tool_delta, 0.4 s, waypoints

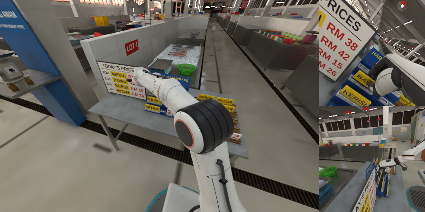R -29 459 711, 17 95 27, 30 -31 90, 3, tips 22 54 176, 34 79 178, 9 79 178, -15 61 79, -31 59 72. Base. Head 20 42. Camera 636, 0 67 75, 100 0 0

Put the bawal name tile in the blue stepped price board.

R504511508499501500497t501512496i499495499m499495497r500500500l501500501 B500500500 E499500
